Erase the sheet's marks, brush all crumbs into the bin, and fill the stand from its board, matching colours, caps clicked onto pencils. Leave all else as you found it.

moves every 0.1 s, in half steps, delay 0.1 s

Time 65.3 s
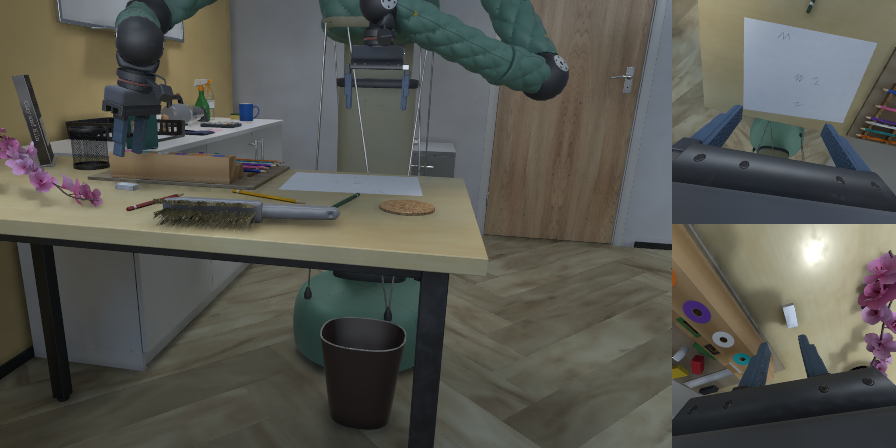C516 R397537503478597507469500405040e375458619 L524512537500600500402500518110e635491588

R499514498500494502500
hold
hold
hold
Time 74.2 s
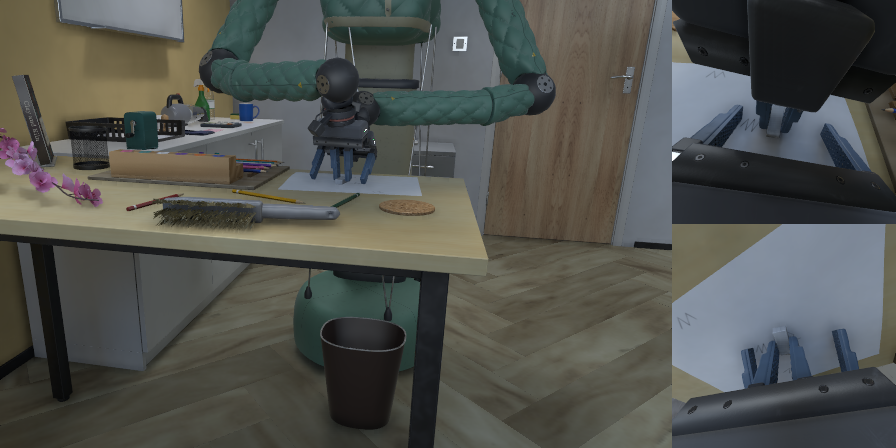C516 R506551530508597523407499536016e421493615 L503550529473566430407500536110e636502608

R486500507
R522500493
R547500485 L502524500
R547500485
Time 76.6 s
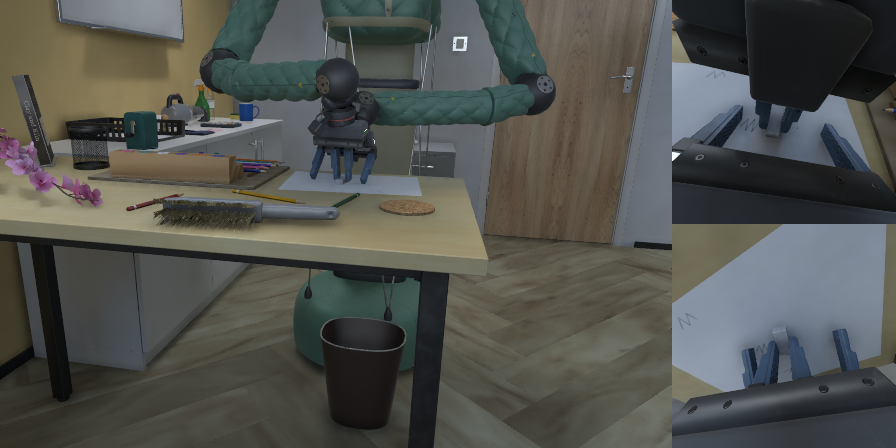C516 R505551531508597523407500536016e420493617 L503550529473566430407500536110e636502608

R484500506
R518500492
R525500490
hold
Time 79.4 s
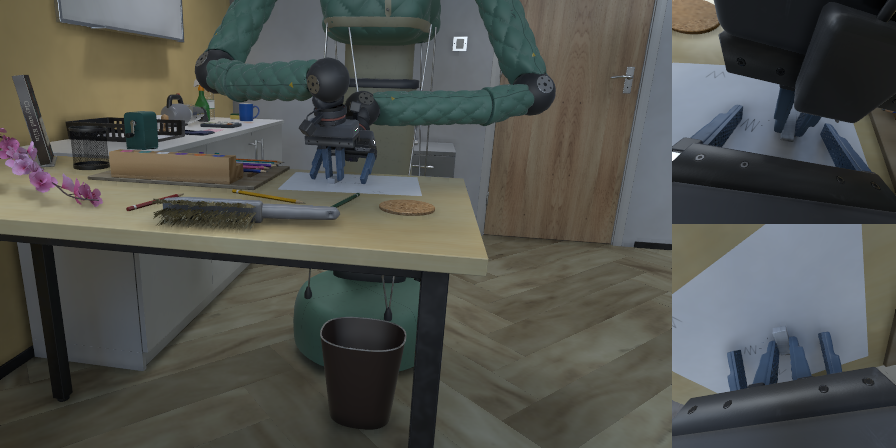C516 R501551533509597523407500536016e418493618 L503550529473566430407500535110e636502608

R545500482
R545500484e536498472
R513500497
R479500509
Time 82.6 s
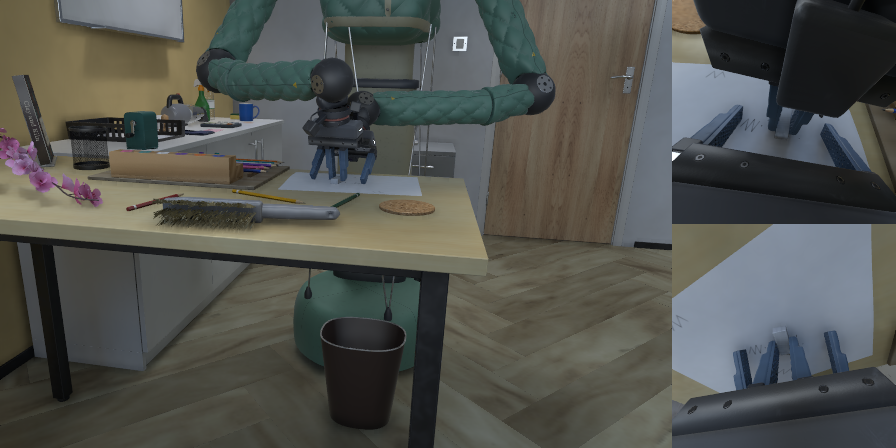C516 R504551531508597523407499536016e420493616 L503550529473566430407500535110e636502608

R503478505 L503482505505500497493
R510474519 L510474517504500499500
R523478541 L522472538e527490509
R537486560 L537484560e539492524
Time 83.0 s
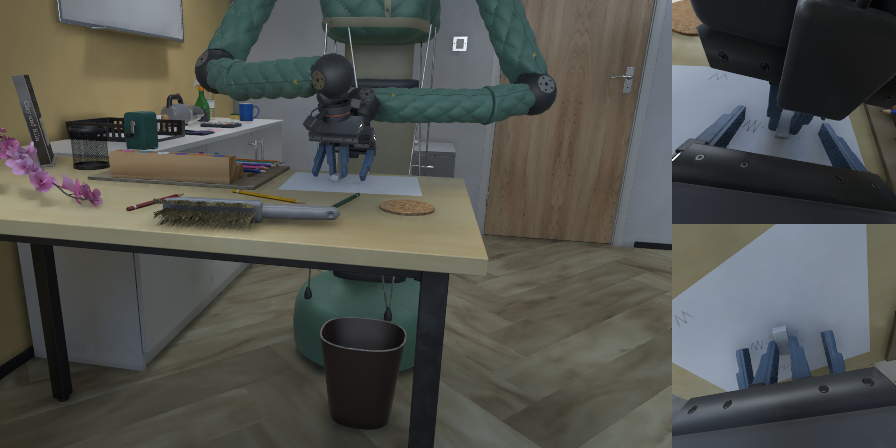C516 R505548533508597523407500536016e419493618 L505547531474568432406500535103e639501609

R542494572 L543492570e545492534
R537506567 L540506565e539496536
R529512550 L530512548e526496527
R514510526 L516514527e513498513
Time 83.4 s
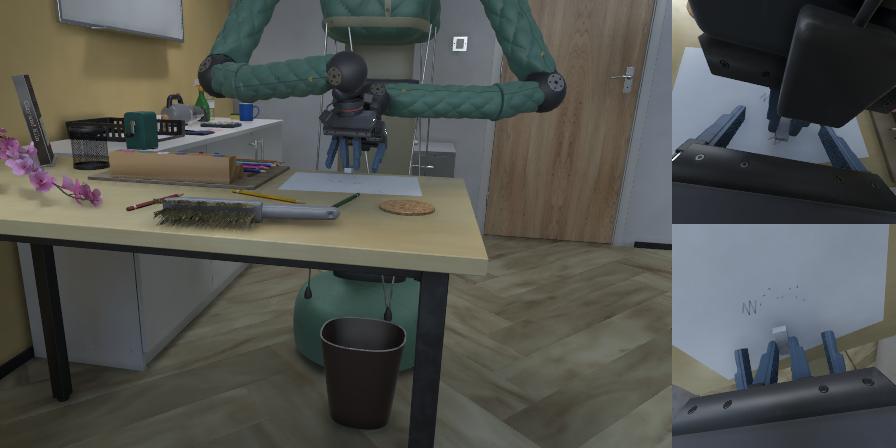C516 R513547546508597522407500536016e420497623 L513547544474568432407500536103e648500616

R506504510
L497500503
L497498503
hold
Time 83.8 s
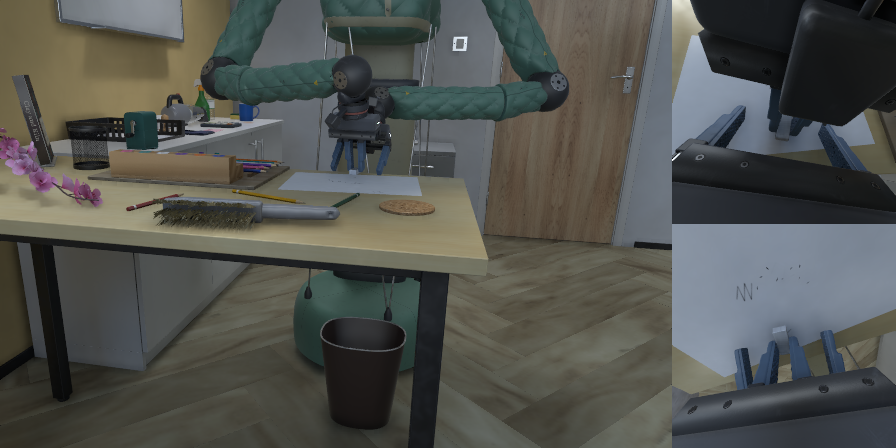C516 R515548548508597523407500536016e421497624 L514548546474568432407500535103e649500617

hold
hold
R499500504
hold
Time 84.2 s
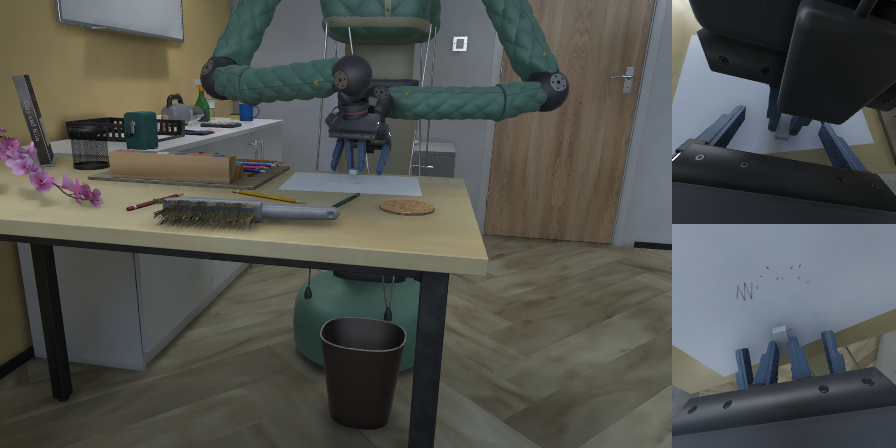C516 R515548548508597523407500536016e421497624 L514548546474568432406500535103e649500617

hold
hold
R498498500 L498508501
R499498498 L498518500500500500508
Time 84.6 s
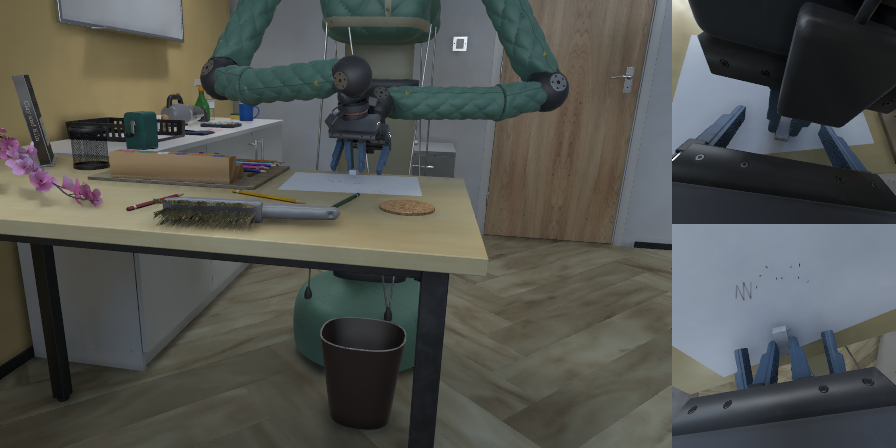C516 R515548548508597523407500536016e421497624 L514549546474568432407500535103e649500618

L498516500
L500510500
R500500502 L501510502
L501512502
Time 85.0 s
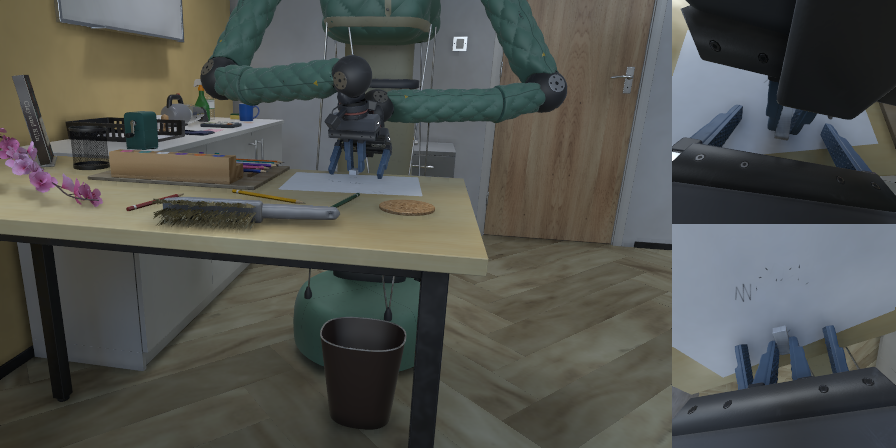C516 R515548548508597523407500536016e421497624 L514550545474568431407500536110e648500618

R500502500 L501518502
R498504500 L501524502
R498508500 L501526502502500499500
R502512500
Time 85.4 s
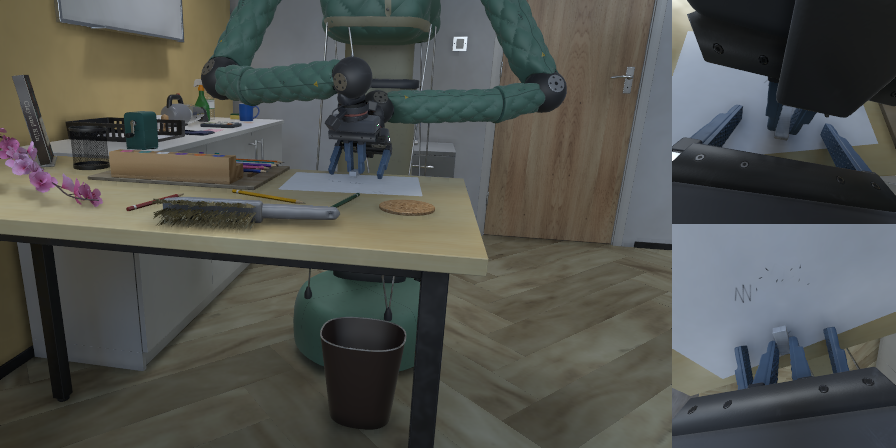C516 R515549547508597523407500535016e421497624 L514550545473567430407500535110e648501619

R520508493
R534502488
R511500497
R472500512
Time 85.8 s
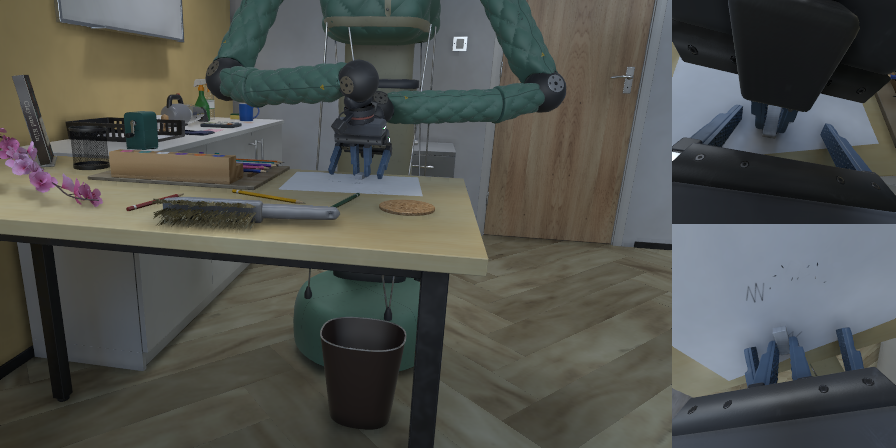C516 R519551546508597523406499535016e425498622 L514550545473566430407500536110e648501619

R448500520
R450500521
R484500508
R524500493
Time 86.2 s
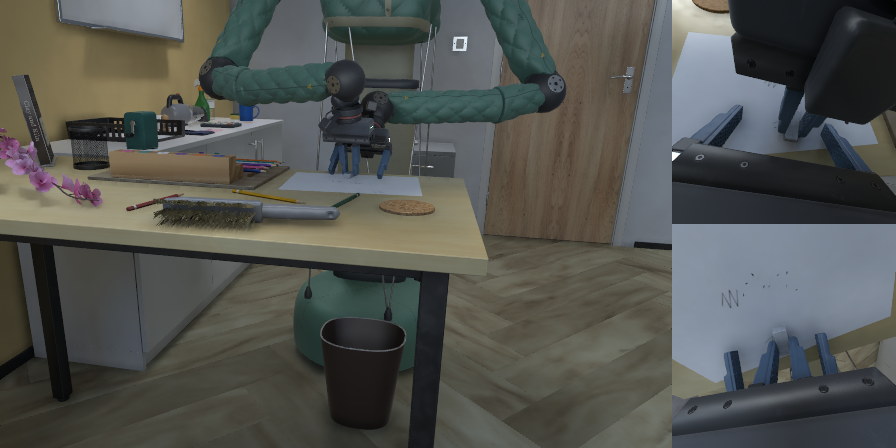C516 R511551549509597523407500536016e419498626 L514550545473566430406500535110e648501619

R549500483e541502467
R547500483
R513500497
R472500512
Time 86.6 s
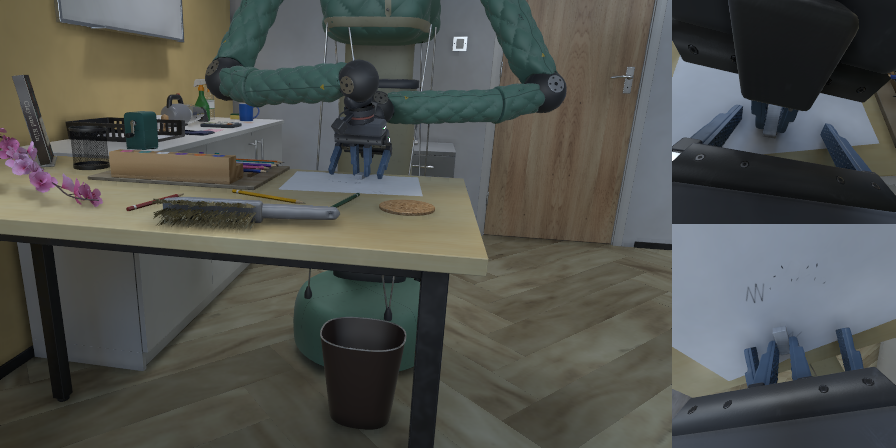C516 R519551546508597523407499535016e424498622 L514550545473566430407500536110e648501619

R447500522
R450500521
R484500506
R525500492
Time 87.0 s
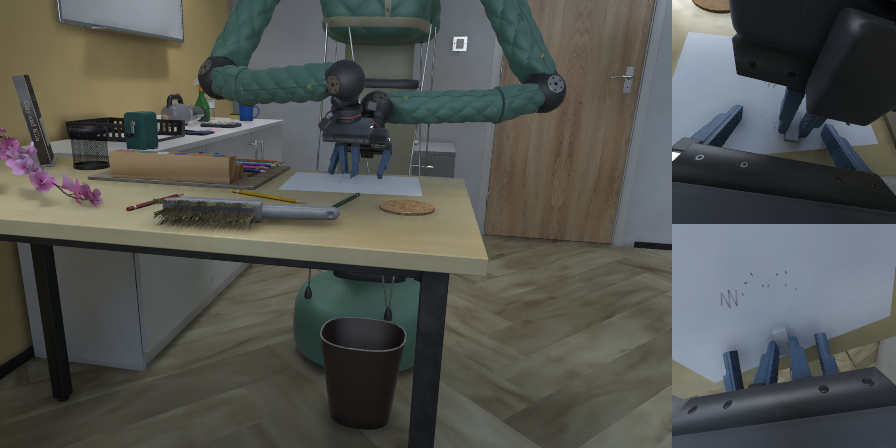C516 R511551549509597523407500536016e418497626 L514550545473566430406500535110e648501619

R549500483
R547500483
R515500496
R474500512
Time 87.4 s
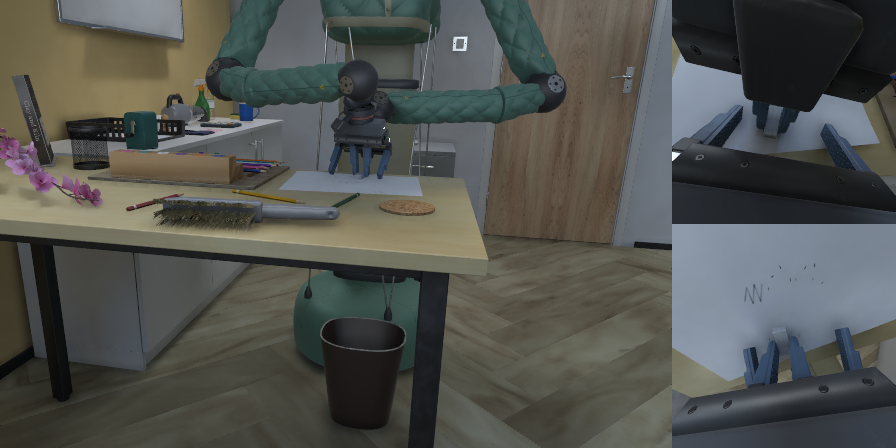C516 R518551546508597523407499535016e425498622 L514550545473566430407500536110e648501619

R447500522
R448500520
R484500506e488494499
R525500492
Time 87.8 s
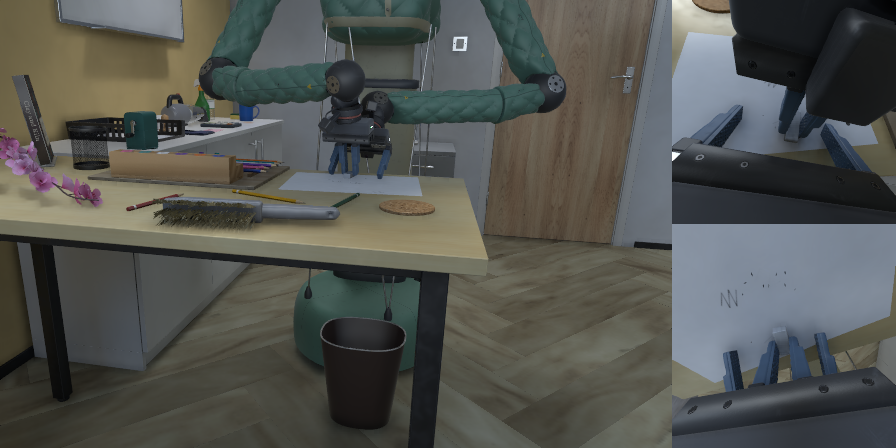C516 R511551549509597523407500536016e418497626 L514550545473566430406500535110e648501619

R549500483
R549500483
R515500496
R472500512
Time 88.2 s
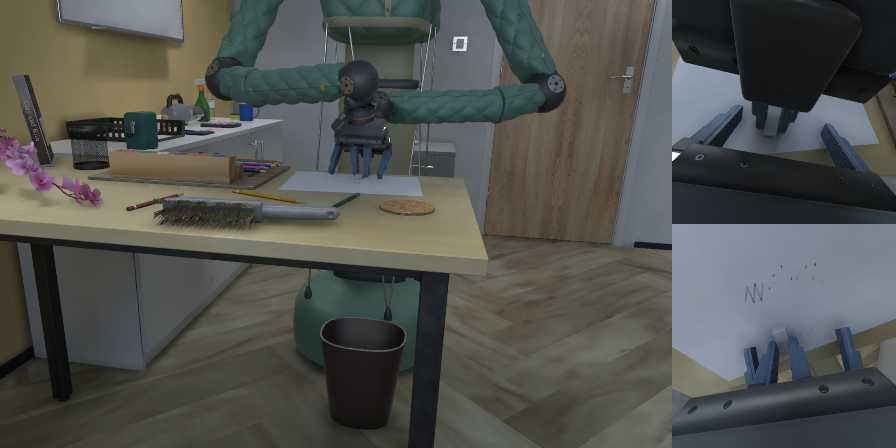C516 R518551546508597523407499535016e425498622 L514550545473566430407500536110e648501619

R448500520
R450500521
R484500506
R522500493
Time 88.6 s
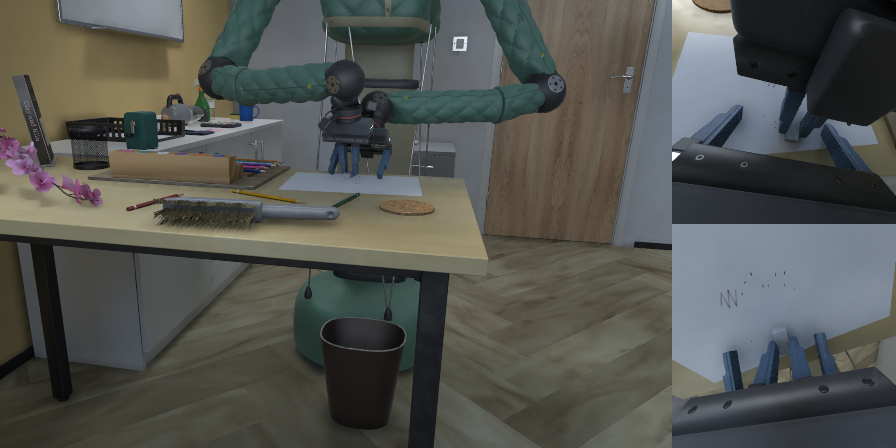C516 R511551549509597523407500536016e418498626 L514550545473566430406500535110e648501619

R529500491
R515500496
hold
hold
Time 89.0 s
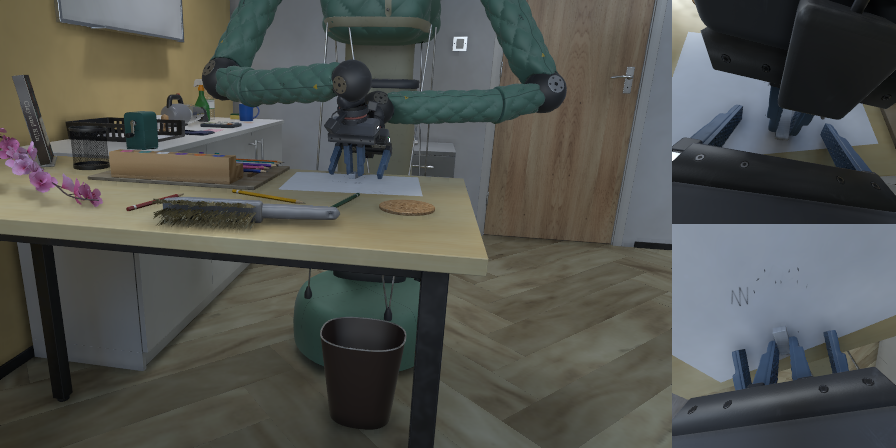C516 R514551548508597523407499536016e421498624 L514550545473566430407500535110e648501619

hold
hold
hold
hold
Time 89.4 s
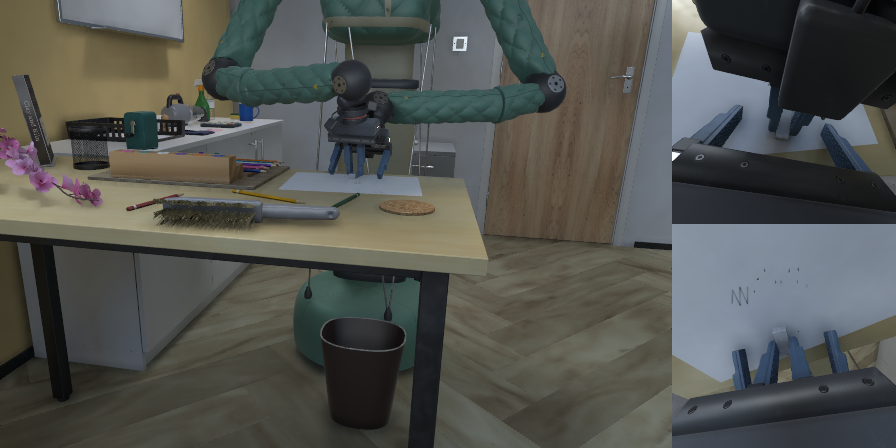C516 R514551548508597523407499535016e421498624 L514550545473566430407500535110e648501619

hold
hold
R522500493
R536500486
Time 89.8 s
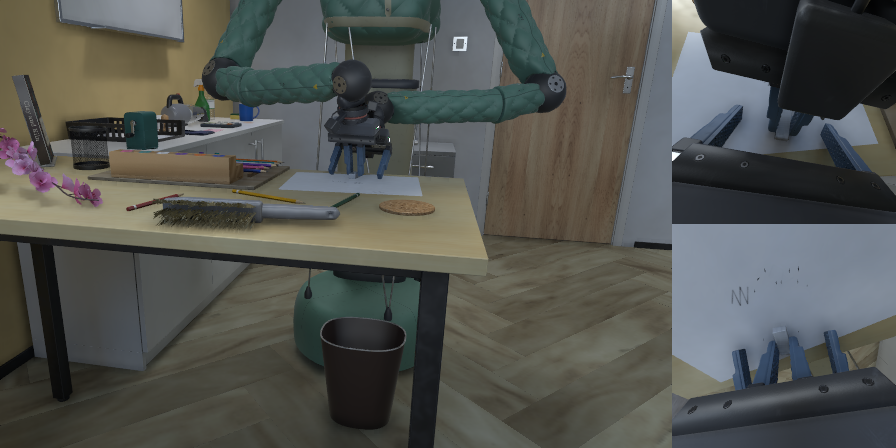C516 R515551547508597523407499536016e422498624 L514550545473566430406500535110e648501619

R515500496
R475500510e475494508
R450500521
R448500520
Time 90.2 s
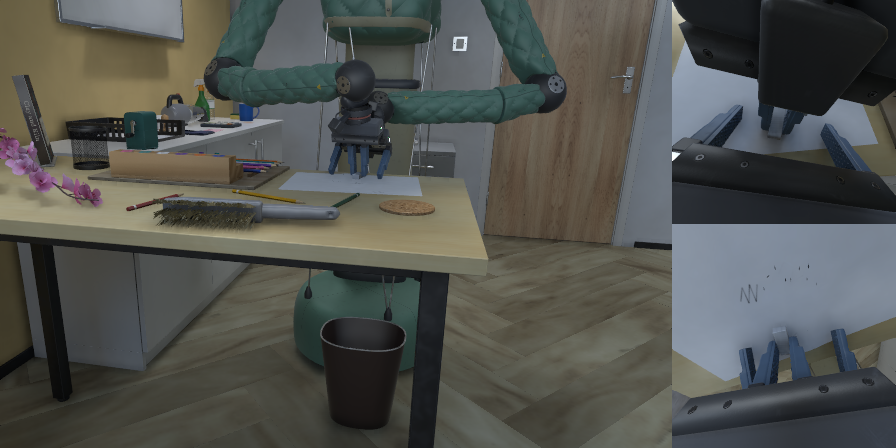C516 R514551548509597523407500536016e420498625 L514550545473566430406500535110e648501619

R484500506
R525500492
R549500483
R547500483
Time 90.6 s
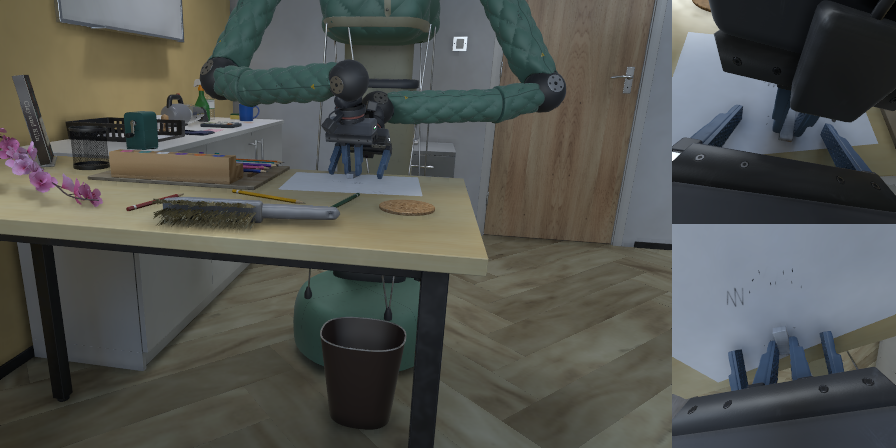C516 R515551547508597523407499536016e422498623 L514550545473566430407500535110e648501619

R515500496
R474500512
R448500520
R450500521
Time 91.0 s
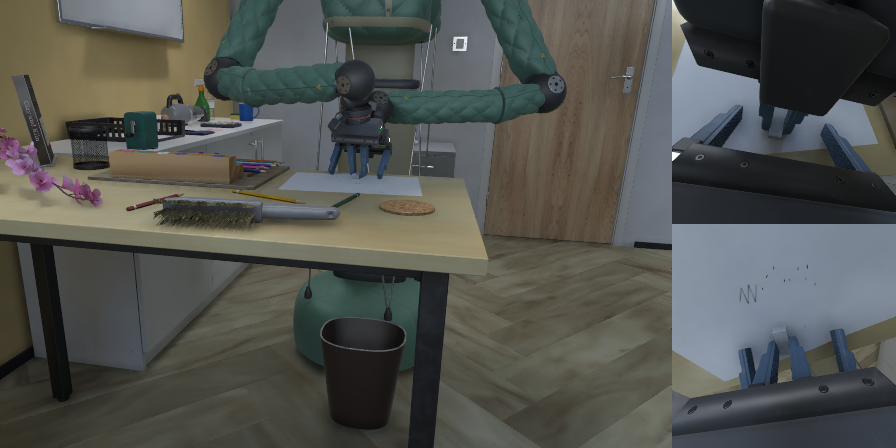C516 R515551547508597523407500536016e423498623 L514550545473566430406500535110e648501619

R484500506
R525500492
R550500481
R549500483e538500470
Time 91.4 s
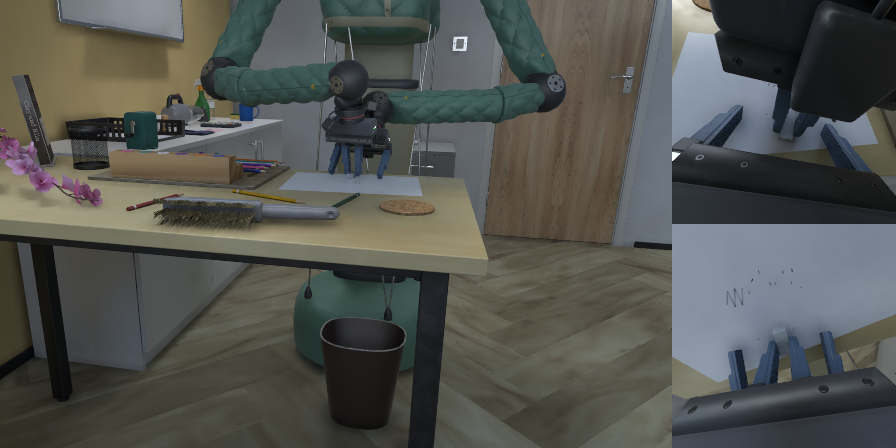C516 R515551547508597523407499536016e423498624 L514550545473566430407500535110e648501619

R515500496
R475500510
R447500522
R447500522
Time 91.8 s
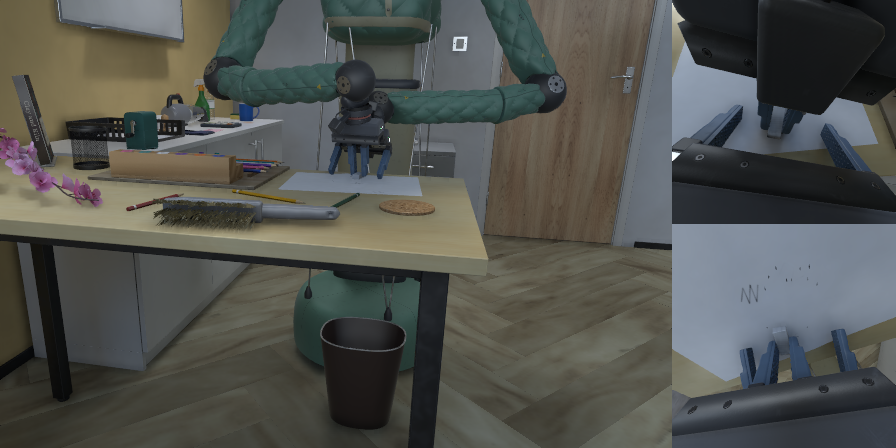C516 R514551548509597523407500536016e420498625 L514550545473566430406500535110e648501619

R484500506
R525500492
R550500481
R549500483
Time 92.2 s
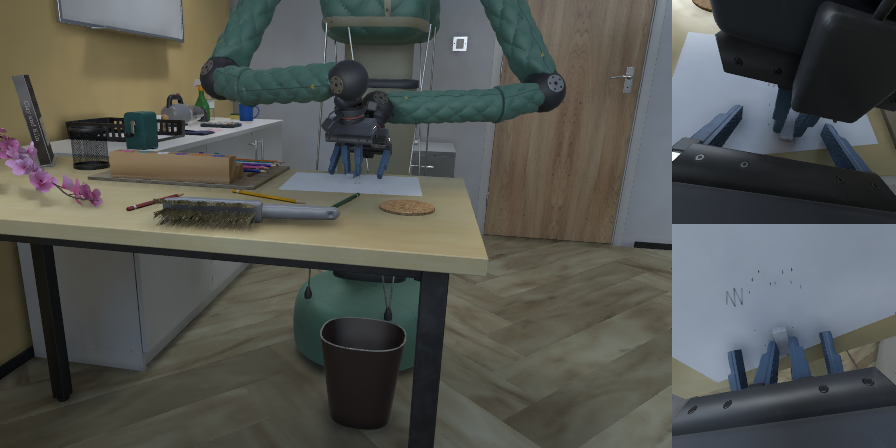C516 R515551547508597523407499536016e422498623 L514550545473566430407500535110e648501619

R515500496
R474500512
R448500520
R448500520
